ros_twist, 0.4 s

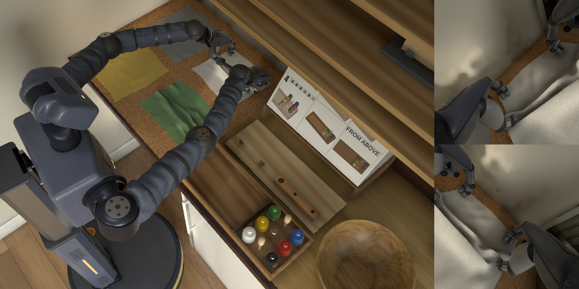R 746 93 17, 6 2 -100, 95 29 7, 42, tips 15 19 124, 24 76 125, 6 76 126, -10 40 66, -21 39 59. L 735 286 16, 7 0 -100, -100 6 -7, 42, tips 15 -19 124, 24 -76 125, 7 -76 125, -10 -40 66, -21 -39 59. Base. Camera 67 -691 1332, 27 42 -87, 84 -55 0

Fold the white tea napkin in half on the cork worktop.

right_twist: {linear: {x: 0.000, y: 0.000, z: 0.000}, angular: {x: 0.00, y: 0.00, z: 0.00}}
right_gripper: {position: 0.042}
right_thumb: {thumb_x: 0.000, thumb_y: 0.000, thumb_z: 0.000}
right_index: {index_x: 0.000, index_y: 0.000, index_z: 0.000}
right_middle: {middle_x: 0.000, middle_y: 0.000, middle_z: 0.000}
right_ring: {ring_x: 0.000, ring_y: 0.000, ring_z: 0.000}
right_little: {little_x: 0.000, little_y: 0.000, little_z: 0.000}
left_twist: {linear: {x: 0.011, y: 0.001, z: 0.000}, angular: {x: 0.00, y: 0.00, z: 0.00}}
left_gripper: {position: 0.041}
left_thumb: {thumb_x: -0.001, thumb_y: 0.005, thumb_z: 0.001}
left_index: {index_x: 0.000, index_y: 0.000, index_z: 0.000}
left_middle: {middle_x: 0.000, middle_y: 0.000, middle_z: 0.000}
left_ring: {ring_x: 0.000, ring_y: 0.000, ring_z: 0.000}
left_little: {little_x: 0.000, little_y: 0.000, little_z: 0.000}
cmd_vel: {linear: {x: 0.000, y: 0.000}, angular: {z: 0.000}}
